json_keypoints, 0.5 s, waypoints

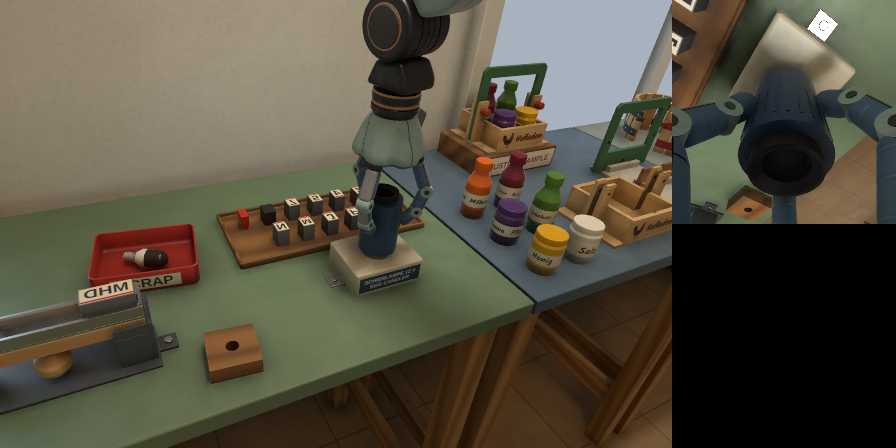R 442 295 102, 0 0 -100, -91 -41 0, 48, tips 0 -30 146, 28 17 146, -29 17 146. Base. Camera -115 437 453, 83 -12 -55, -10 -99 6
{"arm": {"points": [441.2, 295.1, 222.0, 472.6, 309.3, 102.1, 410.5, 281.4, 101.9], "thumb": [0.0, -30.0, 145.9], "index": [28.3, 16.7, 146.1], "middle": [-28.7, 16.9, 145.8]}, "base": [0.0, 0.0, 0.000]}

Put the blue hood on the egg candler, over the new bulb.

{"arm": {"points": [440.3, 293.2, 219.7, 466.9, 286.9, 99.8, 415.5, 300.4, 99.5], "thumb": [0.0, 0.0, 131.0], "index": [-10.1, -6.3, 121.3], "middle": [8.8, -4.4, 122.3]}, "base": [-0.2, -0.2, 0.000]}
